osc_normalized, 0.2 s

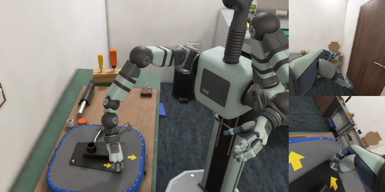R 568 -73 90, 2 -2 -100, 35 94 -1, 3, tips 12 30 104, 20 45 106, 5 45 106, -8 35 50. L 434 311 469, 75 -47 -47, -61 -76 -23, 81, tips 13 10 103, 18 -89 104, 3 -89 105, -11 -90 102. Base. Camera 944 594 992, -49 -65 -58, -81 59 2

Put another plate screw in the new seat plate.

[0.000, 0.002, -0.015, 0.000, 0.000, 0.000, 1.00, 0.000, 0.000, 0.000, 0.000, 0.000, 0.000, 0.000, 0.000, 0.000, 0.000, 0.000, 0.000, 0.000, 0.000, 0.000, 0.000, 0.000, 0.000, -1.00, 0.000, 0.000, 0.000, 0.000, 0.000, 0.000, 0.000, 0.000, 0.000, 0.000, 0.000, 0.000, 0.000, 0.000, 0.000]
